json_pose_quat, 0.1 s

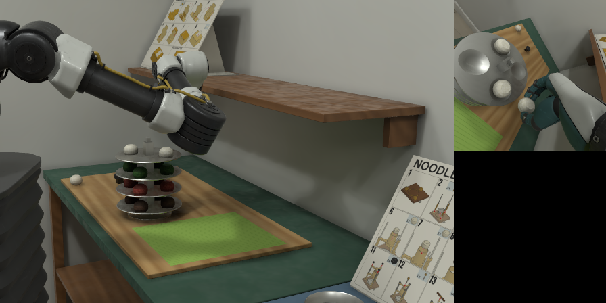R 468 -445 224, 9 -25 -96, 83 55 -7, 28, tips 15 25 124, 24 67 125, 7 68 125, -10 41 58, -22 41 52. Base. Camera -1116 -495 540, 98 -4 -22, -4 -100 1
{"arm": {"position": [0.468, -0.445, 0.224], "rotation": [0.099, 0.465, 0.875, -0.090], "gripper": 0.028, "thumb": [0.015, 0.025, 0.124], "index": [0.024, 0.067, 0.125], "middle": [0.007, 0.068, 0.125], "ring": [-0.010, 0.041, 0.058], "little": [-0.022, 0.041, 0.052]}, "base": [0.000, 0.000, 0.000]}

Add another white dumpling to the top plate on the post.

{"arm": {"position": [0.460, -0.426, 0.238], "rotation": [0.078, 0.395, 0.913, -0.074], "gripper": 0.013, "thumb": [0.016, 0.031, 0.123], "index": [0.023, 0.062, 0.125], "middle": [0.006, 0.066, 0.124], "ring": [-0.010, 0.042, 0.057], "little": [-0.021, 0.041, 0.052]}}
